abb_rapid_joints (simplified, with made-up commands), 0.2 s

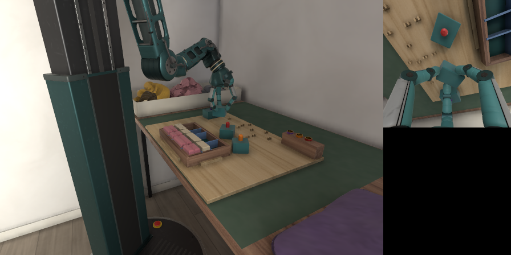R joints -84 8 97 -40 -93 -105, 187 361 112, 1 5 -100, -100 -7 -2, 36, tips 0 -25 152, 24 14 152, -23 13 152. Torso joints 765. Base. Camera 488 -470 374, -44 82 -37, 89 46 -2
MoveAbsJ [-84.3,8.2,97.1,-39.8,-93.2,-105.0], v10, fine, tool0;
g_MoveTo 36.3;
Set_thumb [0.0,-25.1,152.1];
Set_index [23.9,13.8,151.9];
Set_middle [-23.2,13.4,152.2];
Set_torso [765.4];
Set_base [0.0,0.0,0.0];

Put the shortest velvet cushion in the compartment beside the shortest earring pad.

MoveAbsJ [-84.1,-5.9,113.5,-32.7,-83.3,-126.2], v400, fine, tool0;
g_MoveTo 21.5;
Set_thumb [0.0,-14.5,148.2];
Set_index [10.6,6.9,146.5];
Set_middle [-9.8,6.0,146.7];
Set_base [-0.1,0.0,0.0];
